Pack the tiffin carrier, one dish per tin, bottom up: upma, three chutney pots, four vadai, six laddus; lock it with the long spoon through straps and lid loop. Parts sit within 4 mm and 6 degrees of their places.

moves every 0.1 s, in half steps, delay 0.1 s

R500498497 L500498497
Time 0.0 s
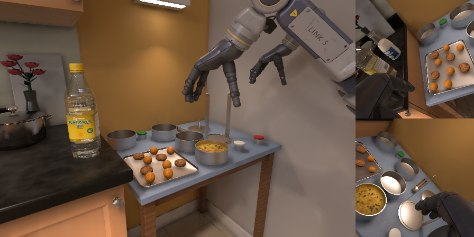C515 R587515445500600500423500564096t515488623i521606624m504606625r487607622l472604602e661520429 L523520372500600500577500436096t515512623i521394624m504394625r487393622l472396602e601516346

hold
Ri501500500r500489501l500498501
Ri502500500m501500500r500458494l502476507
Rm502500500r502436467l506446496
Rm502500500r503448447l507438468
Ri501500500r502475456l504461454
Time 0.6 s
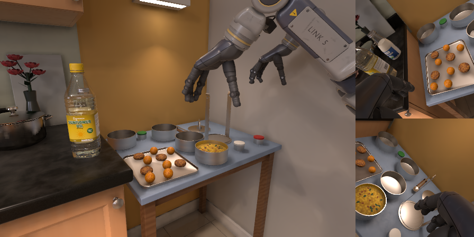C515 R587515445500600500423500564096t515488623i523605624m505606625r488564614l474578609e661520429 L523520372500600500577500436096t515512623i521394624m504394625r487393622l472396602e601516346

Rl502488462
hold
Rr500501495l501501494
Rl500500498
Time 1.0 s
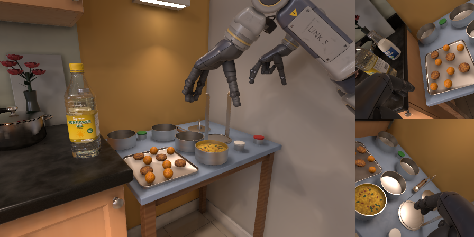C515 R587515445500600500423500564096t515488623i524605624m506606625r490539571l479539562e661520429 L523520372500600500577500436096t515512623i521394624m504394625r487393622l472396602e601516346

Li501500500r500511501l500502501
Li502500500m501500500r500542494l502524507
Li502500500m502500500r502564467l506554496
Lr503552448l507562468
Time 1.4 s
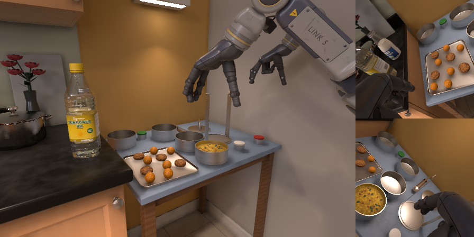C515 R587515445500600500423500564096t515488623i524605624m506606625r490540567l478539560e661520429 L523520372500600500577500436096t515512623i522395624m504394625r487409622l472402605e601516346

Lr502524453l504539454
Li501500500
Ll500499484
Rt500501500i500499500m500499500 Lt500499500i500502501m500501500r500500497l501500495
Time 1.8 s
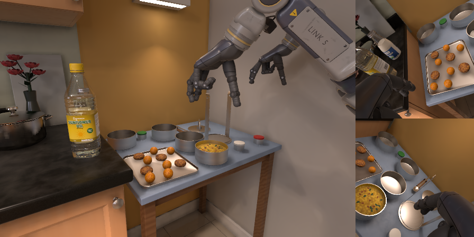C515 R587515445500600500423500564096t515488623i524605624m506606625r490540566l478539560e661520429 L523520372500600500577500436096t515512623i523394624m506394625r490460569l478461566e601516346

R495506483503496503500t500509501i500488501m500491500e511502497 L495508486503500503500t500491501i500512501m500509500l501500497e497500500
R484518463504490510500t500512501i500485501m500488500 L486522469506500506500t500489501i500515501m500512500l501500498
R474530442505482514500t500514501i500487500m500488500e517536495 L477538450510502510500t500485501i500512500m500512500
R465540426507476519500t500511500i500489500m500488500e513554493 L466550436512502516500t500488500i500510499m500512500
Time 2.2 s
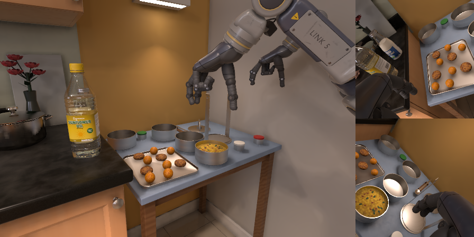C515 R585517441497600501421497561086t515495624i524595626m506599625r490540566l478539560e663522429 L522523369498600502577502436086t515505624i524406626m506401625r490460566l479461560e601518346

R459544417508474523500t500511500i500488500m500488500e502568490 L460556430514500517500t500487500i500511500m500512500
R500498497500500500500t500513500i500487500m500488500 L508490511497500497500t500487500i500512500m500512500
Rt500513500i500488500m500488500 Lt500487500i500513500m500512500
Rt500511500i500488500m500488500 L514480517496500496500t500489500i500512500m500512500
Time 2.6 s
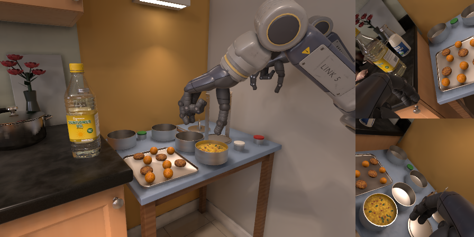C515 R582521435492600503417492556057t515510624i524580625m506584625r490540566l478539560e664525428 L517529362492599507576511436057t515489624i524419625m506416625r490460566l479461560e602524346

R501498499t500510500i500495500m500488500 Lt500491500i500511500m500512500
Rt500509500i500495500m500495500 Lt500491500i500505500m500505500
Rt500503500i500497500m500495500 Lt500498500i500503500m500505500
Rt500503500m500496500 Lt500497500m500503500
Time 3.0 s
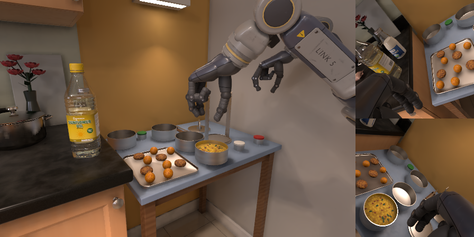C515 R582521436492600503417492556032t515523625i524570625m506570625r490540566l478539560e664525428 L519527364494600506576508436031t515477624i524432625m506430625r490460566l479461560e601522346

Rt500505499i500497499m500496499r500500499 Lt500496499i500504499m500504499l500500499
Rt500503500i500499500m500498500 Lt500498500i500501500m501502500
Rt501509498i499495499m500495498l501500499e476524504 Lt501492498i499504499m500504499r500500499l500500499
Rt500499500i500501500m501500500l501500500e452542505 Lt500501500i500498500m500500501r501500500
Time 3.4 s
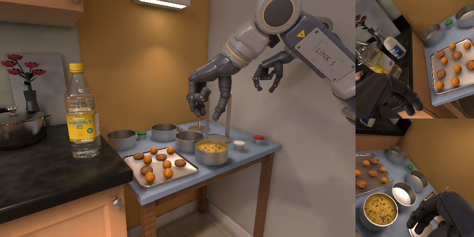C515 R582521436492600503417492556024t515528624i524566625m506567625r490540566l478539560e664525428 L519527364494600506576508436024t515473624i524435625m506433625r490460566l479461559e601522346

Ri500501500m500501500e442546503 Lt500501500m500499500r500500501
Re438544499 Lr500500501l500500501
Re451532498
hold
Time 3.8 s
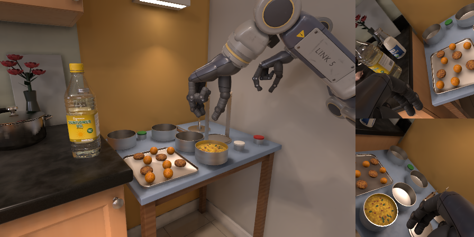C515 R582521436492600502417492556024t515527624i523566625m506566625r490540566l479539559e652535429 L519527364494600505576508436024t515473624i524433625m506433625r490460566l479461559e601522346

hold
hold
hold
R497500494501498501500 L499502496
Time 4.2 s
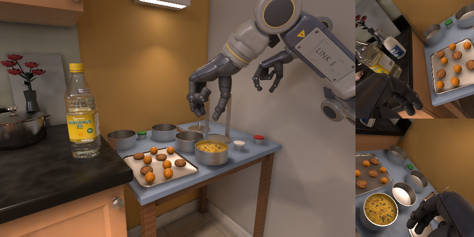C515 R582521436492600503417492556025t515527624i523566625m506567625r490540566l479539559e650536428 L519527364494600506576508436025t515473624i524433625m506433625r490460566l478461560e601522346

R488510476503494506500e517510497 L490514479504500504500
R478522454505486511500e535516494 L481528460507500510500
R470534434508480517500e547524488 L471542444510502513500
R463544422507476521500e539542482 L464552434514502514500
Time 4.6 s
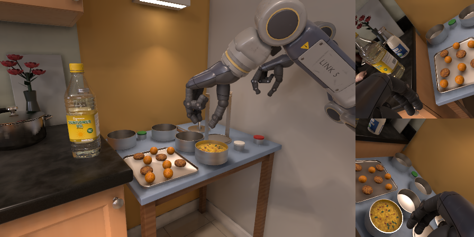C515 R578524430486599505414485549025t515527624i523566625m506567625r490540566l479539559e653538428 L516531359490599509575514436025t515473624i524433625m506433625r490460566l478461560e601525346

R459548414507472521500e513564476 L459558429515500516500
R458548416508472523500e495578469 L459558429514500517500
R458548416508472523500e484592457 L459558429512502516500
R459548417508474523500e480596447 L460558427512502516500
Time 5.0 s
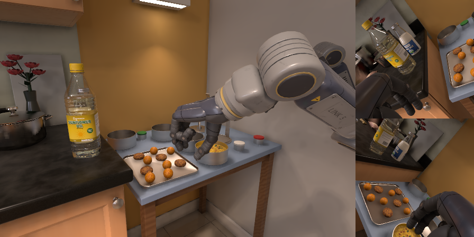C515 R569535412469595506410468530025t515527624i523566625m506567625r490540566l479539559e657550423 L506544345478596520572529437025t515473624i524433625m506433625r490460566l478461560e597533346

R458546419508474523500e487590440 L462556429514500517500
R462544423507474521500e497580436 L464552434512500516500
R471534439505480517500 L473540449511502512500
R481522457505488511500 L482526464508500509500
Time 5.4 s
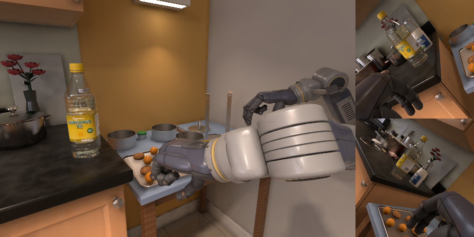C515 R559545395453588504412453510025t515527624i523566625m506567625r490540566l479539559e654569410 L498556331467590528568543440025t515473624i524433625m506433625r490460566l478461560e585540346

R490510479503494506500 L490512481
R499502493 L497502494501500501500
R501500499
hold
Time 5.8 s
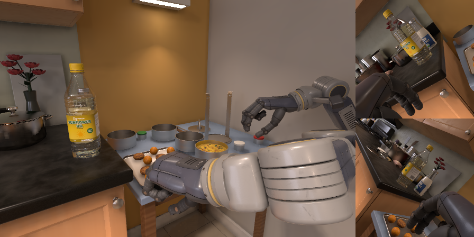C515 R557547391449586503414449506025t515527624i523566625m506567625r490540566l479539559e654575405 L496558327465588531566547441025t515473624i524433625m506433625r490460566l478461560e580543345

L501500499
Re482518481
Re463536461
Re457538455
Re458532457
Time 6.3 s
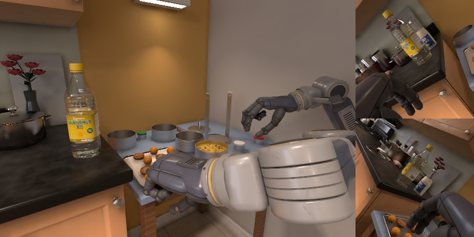C515 R557547391449586503414449506025t515527624i523566625m506567625r490540566l479539559e650578401 L496558328465588531566547441025t515473624i524433625m506433625r490460566l478461560e580543345

Re458526460
Re460522461
Re464520463
Re465516464
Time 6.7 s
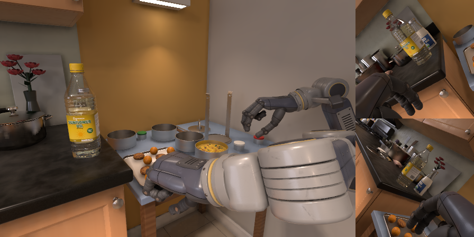C515 R557547391449586503414449506025t515527624i523566625m506567625r490540566l479539559e641584392 L496558327465588531566547441025t515473624i524433625m506433625r490460566l478461560e580544345

Re472512471
hold
hold
hold
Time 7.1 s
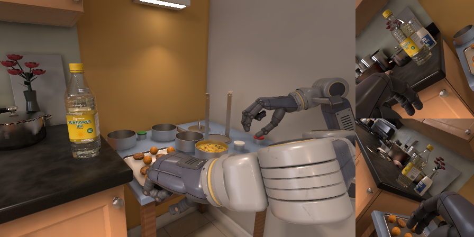C515 R557547391449586503414449506025t515527624i523566625m506567625r490540566l479539559e636586386 L496558327465588531566547441025t515473624i524433625m506433625r490460566l478461560e580543345

Le499520493
Le499558476
Le496582462
Le495586452
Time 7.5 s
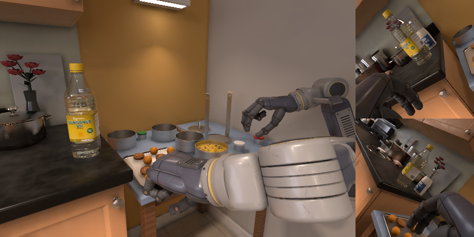C515 R557547391449586503414449506025t515527624i523566625m506567625r490540566l479539559e635586386 L496558328465588531566547441025t515473624i524433625m506433625r490460566l478461560e580549343

Le493582446
Le491576442
R501500499 Le488570439
Le487566435
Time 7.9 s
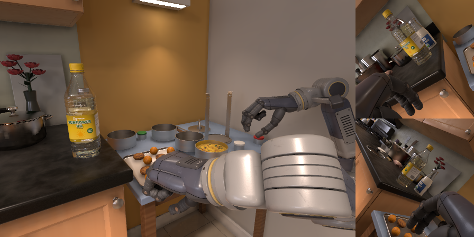C515 R557547391449586503414449506025t515527624i523566625m506567625r490540566l479539559e635586386 L496558327465589531566547441025t515473624i524433625m506433625r490460566l478461560e579567332

Le484560432
Le484552432
Le483544433
Le483538433
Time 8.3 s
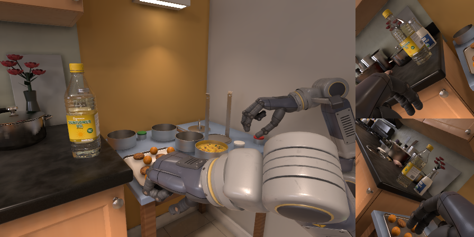C515 R557547391449586503414449506025t515527624i523566625m506567625r490540566l479539559e635587386 L496558327465589531566546441025t515473624i524433625m506433625r490460566l478461560e575580317

Le483532436
Le483526442
Le484520446
Le485516450
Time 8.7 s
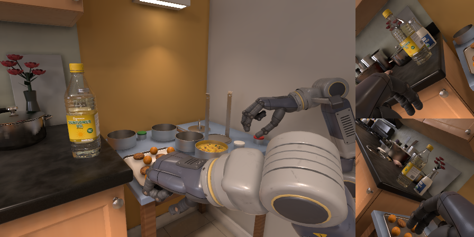C515 R557547391449586503414449506025t515527624i523566625m506567625r490540566l479539559e635587386 L496558327465589531566547441025t515473624i524433625m506433625r490460566l478461560e571588304

Le488512459
hold
hold
hold
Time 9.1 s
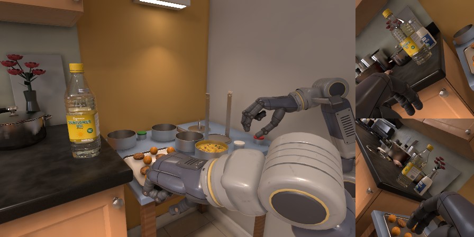C515 R557547391449586503414449506025t515527624i523566625m506567625r490540566l479539559e635587386 L496558327465588531566547441025t515473624i524433625m506433625r490460566l478461560e569590295

hold
R501494499e499496496 L501494499e499496499
R501486499e499488496 L501486499e499486499
R501476499e503476497 L501476499e500476497
R501466499e501466499 L501466499e501466499
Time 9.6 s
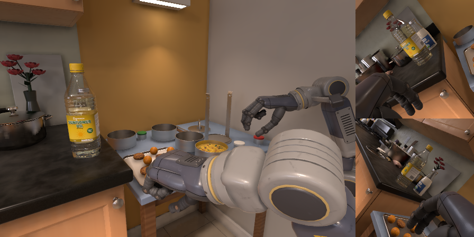C515 R557546391449586503414449506025t515527624i523566625m506567625r490540566l479539559e635585386 L496557328465588531566547441025t515473624i524433625m506433625r490460566l478461560e569589295

R501456499e499458501 L501456499e497458503
R501448499e496452510 L501448499e490454510
R500446497e494452511 L501448499e487452512
R501454499e497456506 L501454499e494456506
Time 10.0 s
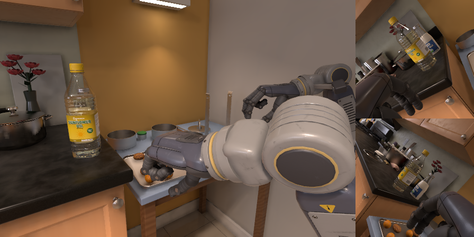C515 R557536391449586503414449506025t515527624i523566625m506567625r490540566l479539559e635576387 L496548328465588531566547441025t515473624i524433625m506433625r490460566l478461560e568580296

R501460499e501460499 L501458499e499458501
R503458497e501460499 L501458499e500458500
R503456497e500458500 L501458499e499458501
R501460499e500460497 L501460499e501460499
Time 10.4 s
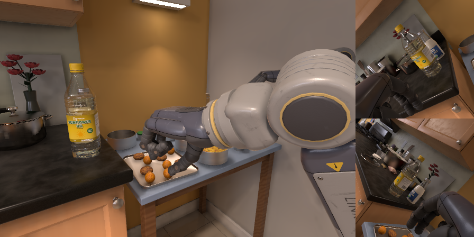C515 R557527391449586503414449506025t515527624i523566625m506567625r490540566l479539559e634567388 L496538328465588531566547441025t515473624i524433625m506433625r490460566l478461560e567571297

R501460499e501460499 L501460499e500460500
R501460499e503462497 L501460499e501460499
R501458499e501460499 L501458499e500460500
R501458499e500460500 L503458497e500458500
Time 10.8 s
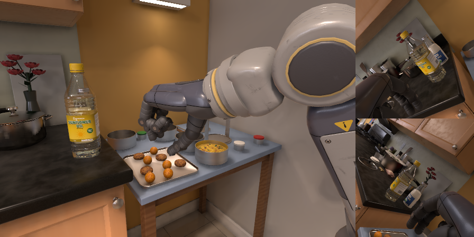C515 R557518391449586503414449506025t515527624i523566625m506567625r490540566l479539559e634558388 L496529328465588531566547441025t515473624i524433625m506433625r490460566l478461560e567562297

R501458499e500460500 L503458497e499458501
R501460499e501460499 L501460499e500460500
R501458499e500460500 L501458499e499460501
R501460499e501462496 L501460499e500460497
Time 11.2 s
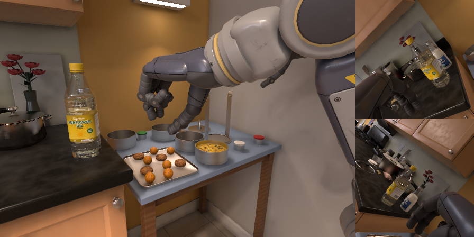C515 R557509391449586503414449506025t515527624i523566625m506567625r490540566l479539559e634549388 L496520327465588531566547441025t515473624i524433625m506433625r490460566l478461560e567553297

R503458497e501460499 L501458499e500458500
R503458497e500460500 L501458499e499458501
R501460499e501462499 L501460499e501460499
R501468499e506466489 L501468499e509464489
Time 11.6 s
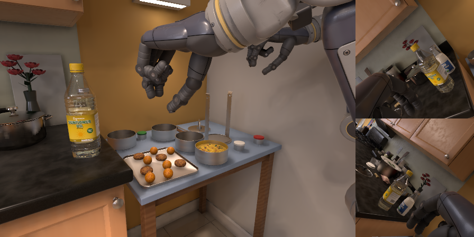C515 R557500391449586503414449506025t515527624i523566625m506567625r490540566l479539559e634540388 L496511328465588531566547441025t515473624i524433625m506433625r490460566l478461560e567544297

R501478499e509474483 L501478499e512472486
R501488499e506488492 Le507486493
hold
R501498499 L501498499
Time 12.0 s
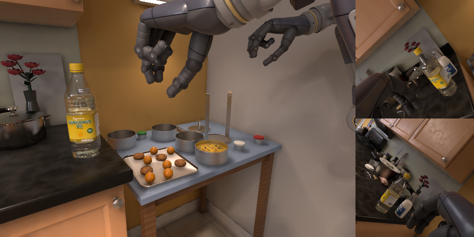C515 R557495391449586503414449506025t515527624i523566625m506567625r490540566l479539559e636534385 L496506327465588531566547441025t515473624i524433625m506433625r490460566l478461560e569538295

hold
hold
hold
B503500498
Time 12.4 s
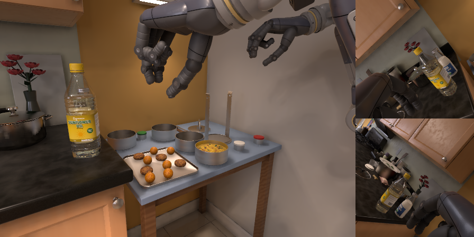C515 R557495391450586503414449506025t515527624i523566625m506567625r490540566l479539559e635534386 L496506328465588531566547441025t515473624i524433625m506433625r490460566l478461560e569538295

B508499493
B516497487
B524496481
B532495475
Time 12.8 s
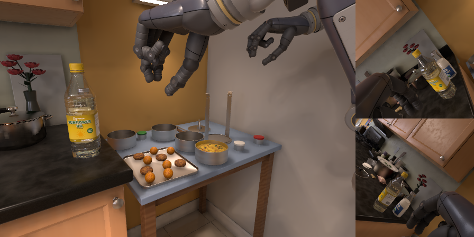C515 R557494394449586505414449508025t515527624i523566625m506567625r490540566l479539559e635534388 L494506332465588532565547440025t515473624i524433625m506433625r490460566l478461560e567538299

B538494470
B543493465
B547492462
B551491458
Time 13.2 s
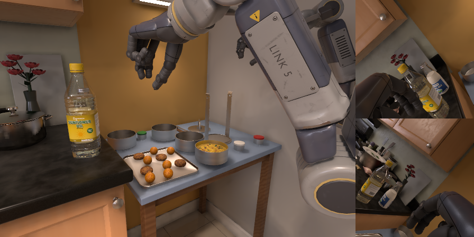C515 R555495414450586509415449515025t515527624i523566625m506567625r490540566l479539559e632534400 L486506357468588535559547435025t515473624i524433625m506433625r490460566l478461560e556538317

B554491456
B556490454
B557490454
B558490454
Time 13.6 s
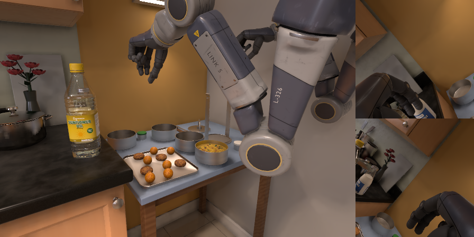C515 R555495441452586515418449526025t515527624i523566625m506567625r490540566l479539559e630534417 L480506394473588538550547427025t515473624i524433625m506433625r490460566l478461560e544538345

B556490455
B554490456
B550491459
B546492462
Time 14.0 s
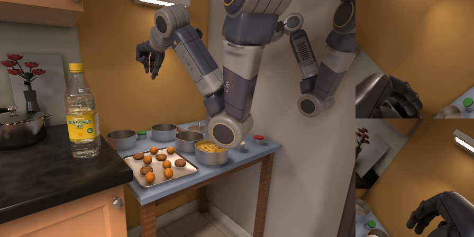C515 R559495470454586522422450538025t515527624i523566625m506567625r490540566l479539559e630534435 L478506433479588542540547421025t515473624i524433625m506433625r490460566l478461560e535538376

B541493467
B536495471
B529496476
B522497482
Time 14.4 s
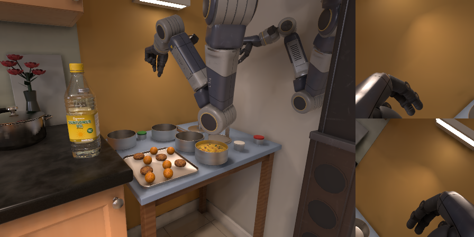C515 R566495490457586526427449546025t515527624i523566625m506567625r490540566l479539559e632534449 L481506463483588544531547417025t515473624i524433625m506433625r490460566l478461560e531538399

B515498489
B507499495
hold
hold
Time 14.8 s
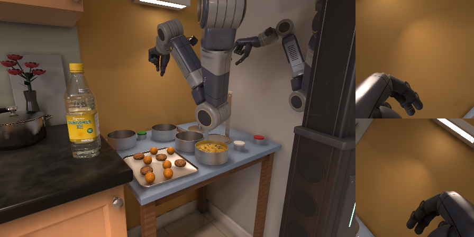C515 R568495498458586528429449548025t515527624i523566625m506567625r490540566l479539559e633534454 L483506474485588544528547416025t515473624i524433625m506433625r490460566l478461560e530538408

R492524489499490499500 L484518501497498500500
R480552488497480497500 L464544512493498498500
R473576484499472496500 L447564517490496496500
R469590477499466496500 L437574519490494496500
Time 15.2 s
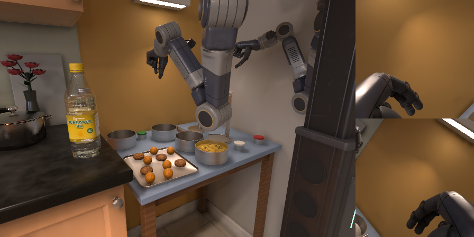C515 R566500495457587524425451543025t515527624i523566625m506567625r490540566l479539559e633537448 L479511474485590542529544415025t515473624i524433625m506433625r490460566l478461560e530538407

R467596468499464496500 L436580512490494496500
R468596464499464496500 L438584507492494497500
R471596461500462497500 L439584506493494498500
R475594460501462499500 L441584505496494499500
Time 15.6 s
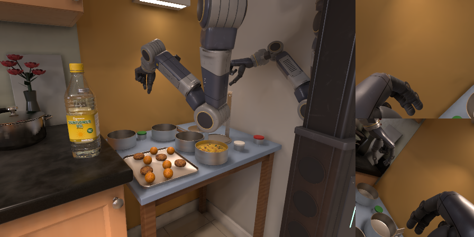C515 R559521489455589511414454522025t515527624i523566625m506567625r490540566l479539559e631541432 L465528477487593534534536413025t515473624i524433625m506433625r490460566l478461560e529539405

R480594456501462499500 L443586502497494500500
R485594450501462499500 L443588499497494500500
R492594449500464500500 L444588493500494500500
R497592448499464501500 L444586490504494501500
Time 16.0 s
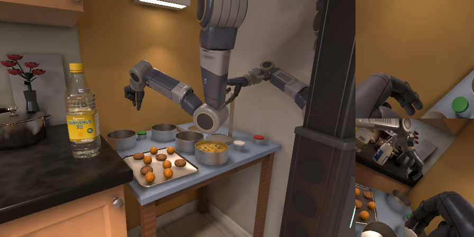C515 R554542479455589499411455497025t515527624i523566625m506567625r490540566l479539559e629541422 L452548478487594530538533413025t515473624i524433625m506433625r490460566l478461560e527539404

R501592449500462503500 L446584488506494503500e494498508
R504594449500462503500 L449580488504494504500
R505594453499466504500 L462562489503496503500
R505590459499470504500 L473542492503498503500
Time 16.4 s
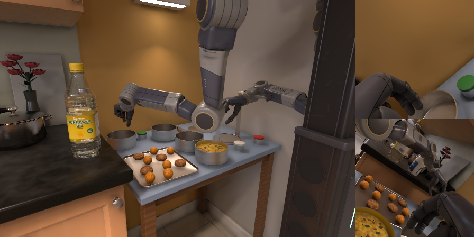C515 R553563468455588485416453473025t515527624i523566625m506567625r490540566l479539559e629541418 L440567476485593532541536416025t515473624i524433625m506433625r490460566l478461560e526539406

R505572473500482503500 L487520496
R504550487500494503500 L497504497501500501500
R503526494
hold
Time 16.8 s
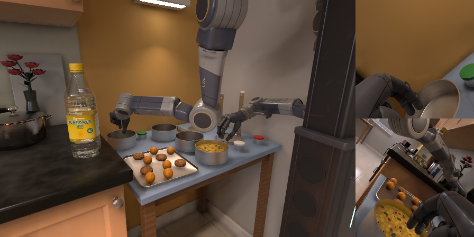C515 R554579461455587478422450462025t515527624i523566625m506567625r490540566l479539559e629541419 L436573476483593534541538417025t515473624i524433625m506433625r490460566l478461560e524538407

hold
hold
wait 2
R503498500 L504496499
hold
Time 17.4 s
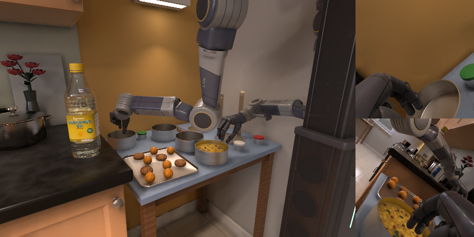C515 R554580461455587478422450462025t515527624i523566625m506567625r490540566l479539559e629541419 L436573475483593534541538417025t515473624i524433625m506433625r490460566l478461560e524538407

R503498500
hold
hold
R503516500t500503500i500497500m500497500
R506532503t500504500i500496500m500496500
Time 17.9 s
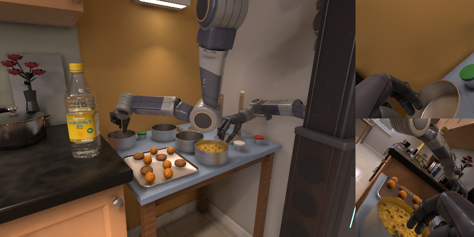C515 R554580461455587478422450462025t515527624i523566625m506567625r490540566l479539559e629541419 L436573475483593534541538417025t515473624i524433625m506433625r490460566l478461560e524539406

R504532501
R503524500t500503500i500496500m500496500
R501512499t500503500i500496500m500496500
Ri500496500m500496500 L501498499
